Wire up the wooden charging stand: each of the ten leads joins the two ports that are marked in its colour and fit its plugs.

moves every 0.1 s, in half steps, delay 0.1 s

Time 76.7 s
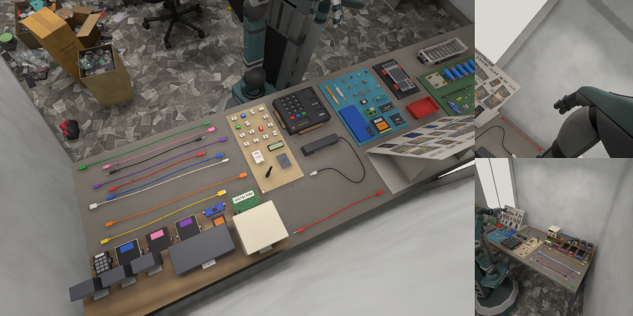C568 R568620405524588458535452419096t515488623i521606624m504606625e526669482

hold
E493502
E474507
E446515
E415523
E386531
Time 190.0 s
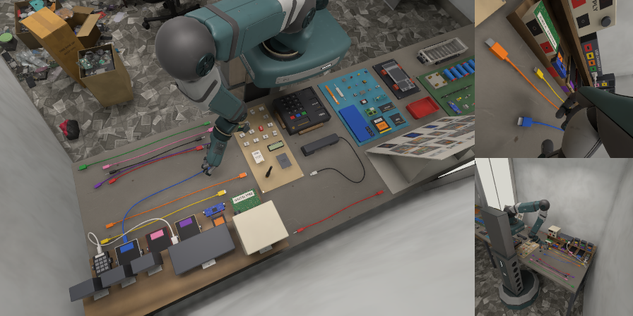C568 R480707330447584507490502400026t517519607i516576608m507543574e484579329

R502498496498498504500
R500500500
R500500500500500500500
hold
R500504500t500505500i500495500
R498526501500496507500
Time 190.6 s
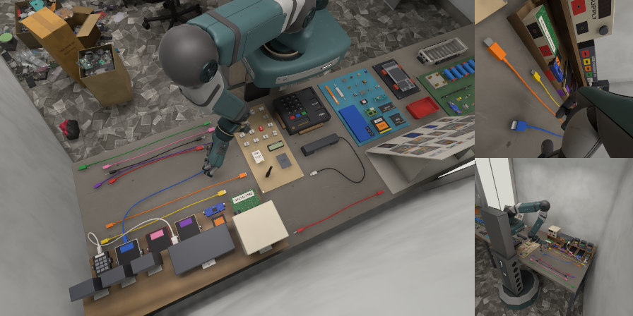C568 R480706329444583504492500400026t516519607i516576608m507543574e484580328

R498544501501490514500
R498532501i500497500
R500514500499498506500
R500524503499494508500
R498544501501492514500t500500499i500498499
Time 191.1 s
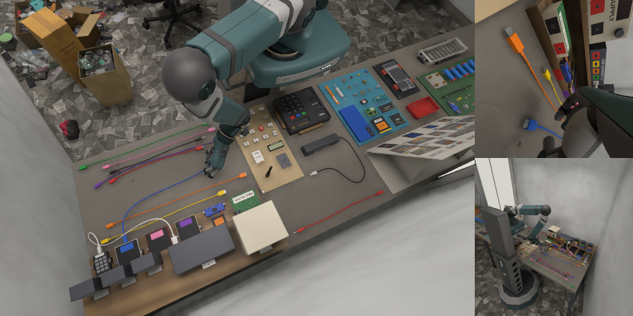C568 R479713329438578501498499400018t516524607i517570608m507543574e483593326

R498544501501492514500t501504498i501494498m500500498
R500532503500494510500t500500499i500498499m499500500
R501516502499496506500t500500501i499502501
Rt500499501i499504501m500500501
Rm500500501
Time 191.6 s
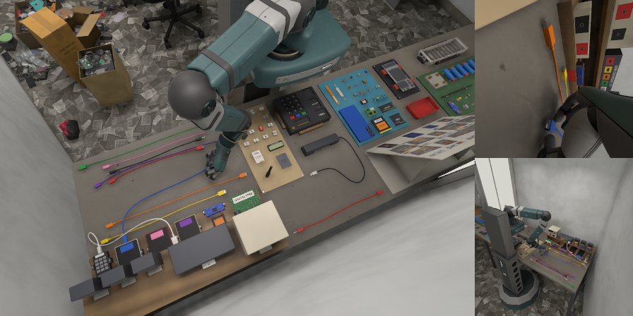C568 R479721329430572497503500400016t517525606i517568607m506543574e483604326

hold
Rt501505500i501495500
hold
hold
Ri500495500
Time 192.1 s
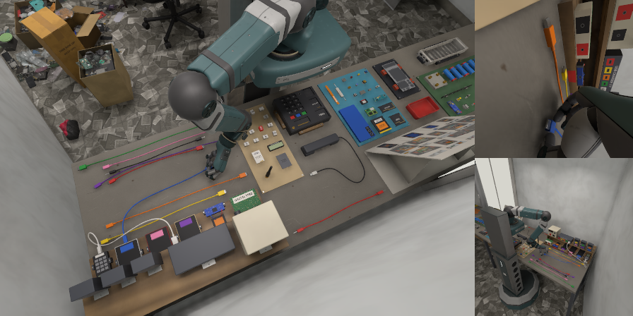C568 R479721329430572497503500400010t518529606i518565607m506543574e483604326

Ri500495500
Rt500501500
Rt500503500i500501500
Rt500500499i500499499
Rt500500499i501498499m500500497
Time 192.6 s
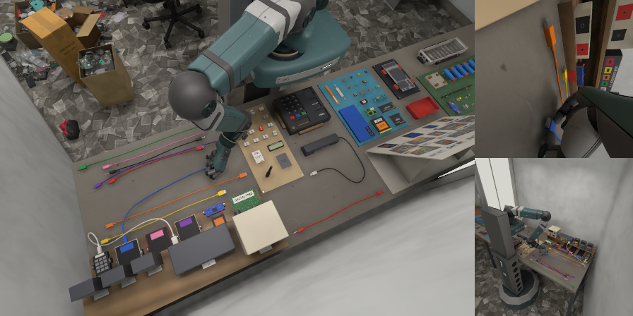C568 R479721329431572497503500400007t518531607i518563608m506543574e483604326

hold
Rt500501500m500500497
Ri500498500m500500497
hold
Rt500501499i500497499m500500498
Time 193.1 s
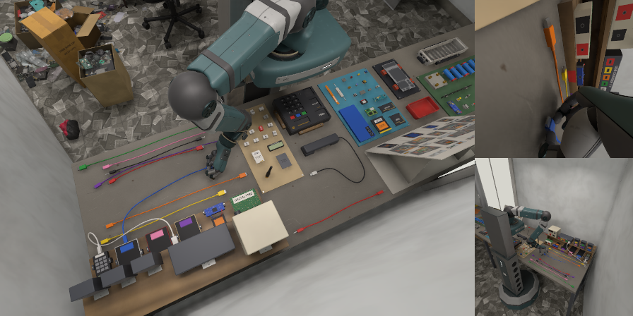C568 R479721329431572497503500400007t518531606i518561608m506543570e483604326

Rt500502499
Rm500500499
hold
hold
R499500498
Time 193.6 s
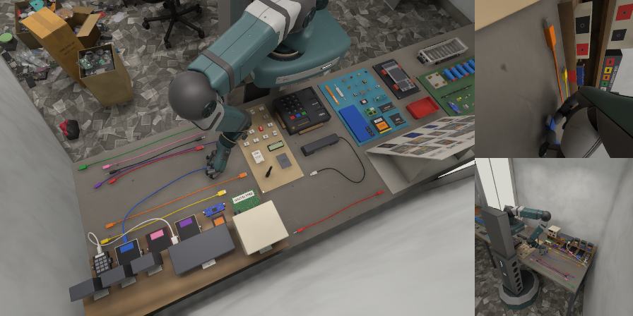C568 R479721329431572497503500400006t518532606i518561608m506543568e483604326

R494496492
R488490484
R484492475
R480496470500498500500
R479498466i501496498
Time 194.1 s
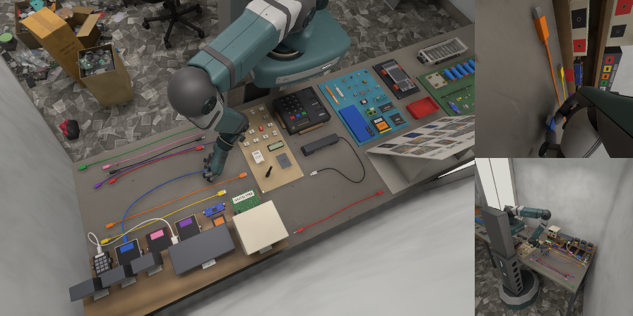C568 R475720324431572497504500400005t518532606i518561608m506543568e483599325

R479500466500498500500t500501500m500500499
R482506469
R484508475500500497500i500497499
R492506486500506487500
R496502495500514477500
